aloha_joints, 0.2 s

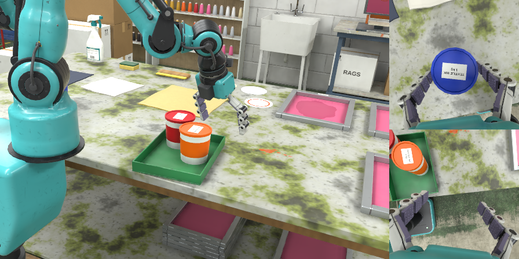R joints 60 9 140 15 74 136, 305 -523 219, 35 -12 -93, -31 -95 1, 116. L joints 11 27 145 6 71 162, 559 259 164, 34 -3 -94, -9 -100 0, 104. Torso joints 283. Camera -635 -821 634, 85 34 -40, 40 -92 5
[0.199, 0.476, 2.533, 0.104, 1.239, 2.836, 0.90, 1.044, 0.157, 2.449, 0.255, 1.290, 2.370, 1.00, 0.283]

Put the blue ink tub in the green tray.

[0.146, 0.433, 2.538, 0.107, 1.232, 2.836, 0.81, 1.046, 0.158, 2.450, 0.256, 1.290, 2.369, 1.00, 0.283]
